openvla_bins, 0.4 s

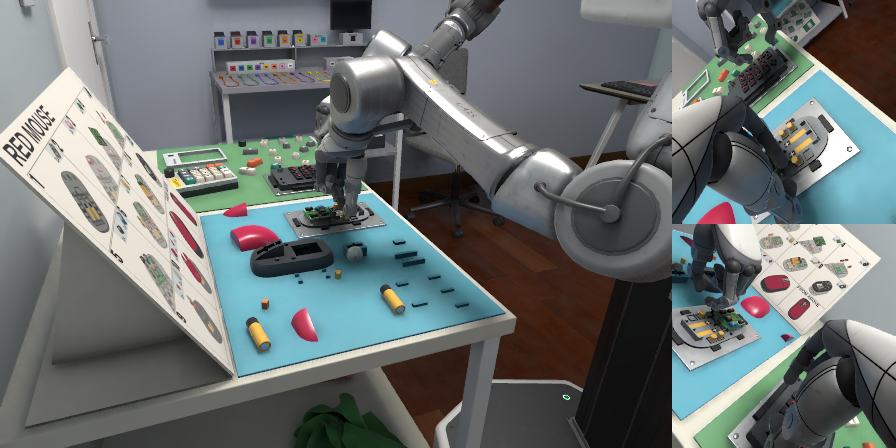R 2 -137 961, -14 94 32, -76 11 -64, 21, tips 15 25 122, 17 77 124, 7 47 81, -11 43 72. L 12 -22 795, -3 93 35, 31 35 -89, 5, tips 17 -35 123, 18 -66 124, 7 -47 80, -10 -43 71. Base. Camera 363, 0 -90 -44

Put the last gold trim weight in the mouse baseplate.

128 128 128 128 128 128 50 128 128 128 128 128 128 128 128 128 128 128 128 122 151 65 151 167 132 13 128 128 128 128 128 128 128 128 128 128 128 128 128 128 128
